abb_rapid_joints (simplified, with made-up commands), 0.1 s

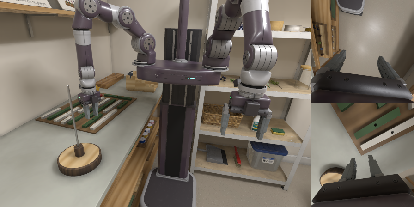R joints 44 44 22 114 -87 1 -23, 280 -406 106, -1 -2 -100, -91 40 0, 38. L joints 8 40 8 93 0 39 -8, 500 246 239, 0 0 -100, 0 100 0, 94. Torso joints 877. Base. Camera 1018 85 531, -90 -19 -39, -22 98 2
T_ROB_R: MoveAbsJ [44.0,43.5,21.6,114.3,-87.2,1.1,-23.0], v10, fine, tool0;
T_ROB_R: g_MoveTo 37.8;
T_ROB_L: MoveAbsJ [7.5,40.1,8.1,92.7,0.0,39.1,-7.5], v10, fine, tool0;
T_ROB_L: g_MoveTo 94.0;
Set_torso [877.3];
Set_base [0.0,0.0,0.0];

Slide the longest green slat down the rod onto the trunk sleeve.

T_ROB_R: MoveAbsJ [53.4,49.8,12.5,117.6,-86.0,0.7,-24.0], v400, fine, tool0;
T_ROB_L: MoveAbsJ [7.5,40.1,8.1,92.8,0.0,39.0,-7.5], v10, fine, tool0;
